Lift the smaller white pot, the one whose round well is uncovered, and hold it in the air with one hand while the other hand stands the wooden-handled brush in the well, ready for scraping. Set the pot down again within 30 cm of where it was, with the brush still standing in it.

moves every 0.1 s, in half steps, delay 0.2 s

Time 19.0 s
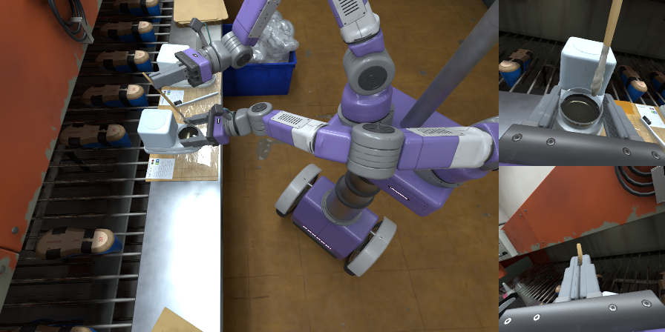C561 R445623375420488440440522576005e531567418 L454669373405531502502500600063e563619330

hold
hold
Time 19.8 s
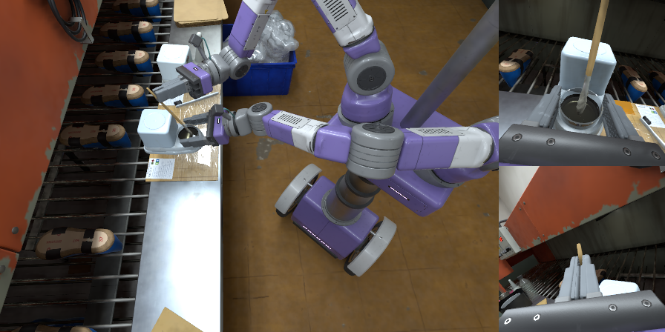C561 R443634374421494439440529575005e524572419 L454669373405531502502500600063e563619330

R492530503498500486500
R495518502498500490518
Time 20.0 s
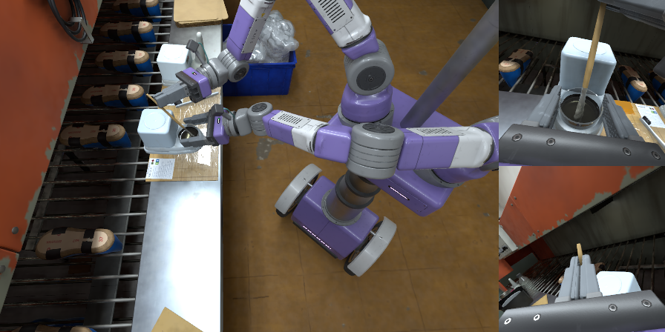C561 R442639374421499439442533575005e523574419 L454669373405531502502500600063e563619330

R497508501
R500502500501500498500
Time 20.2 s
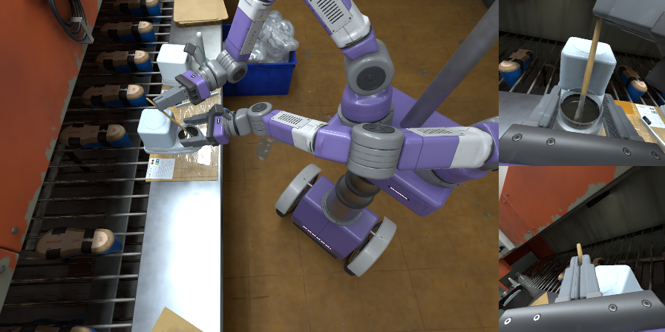C561 R441641375421501439444536574005e522574419 L454669373405531502502500600063e563619330

hold
hold
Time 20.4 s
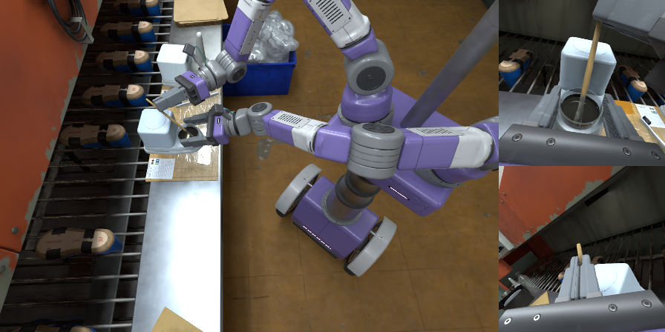C561 R441641375421502439444536574008e522574419 L454669373405531502502500600063e563619330

hold
hold
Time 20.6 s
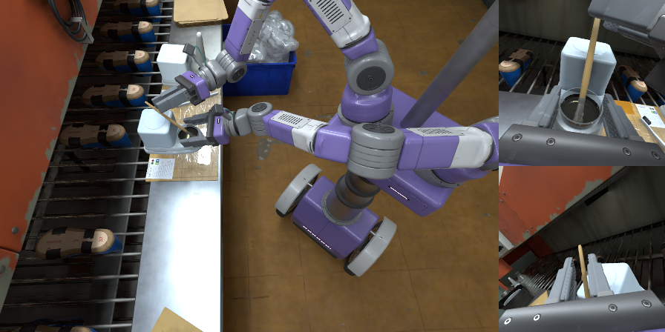C561 R441641375421502439444536575023e522574419 L454669373405531502502500600063e563619330

hold
R519496516
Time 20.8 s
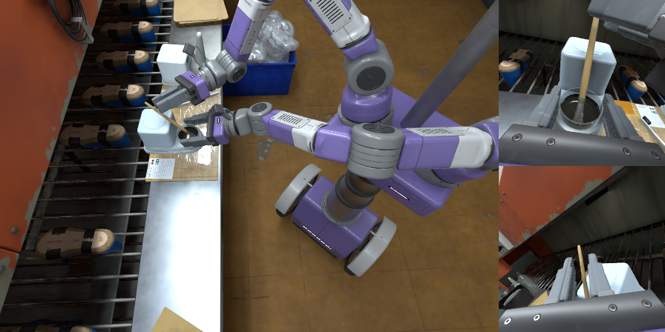C561 R441641375421502439444536575023e522574419 L454669373405531502502500600063e563619330

R538492535
R550478557
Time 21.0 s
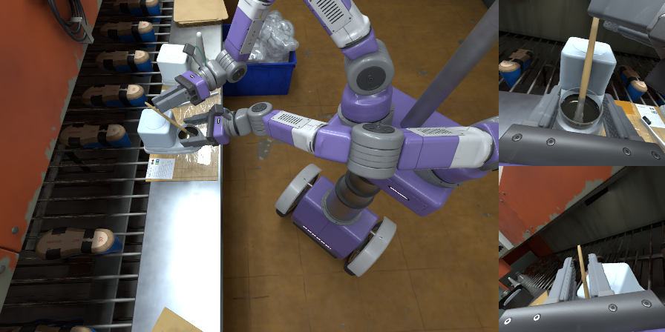C561 R442641376421502439444536575023e523574420 L453669373405531502502500600063e563619330

R550464565500498500540
R538448571500498500540 L502502510
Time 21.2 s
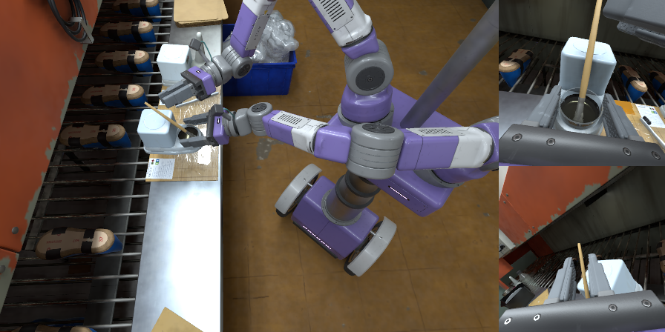C561 R447639381421502439444536575023e527571422 L454669373405531502502500600063e563619330

R525440571500500500540 L502508523
R512440560500500500540 L501514538
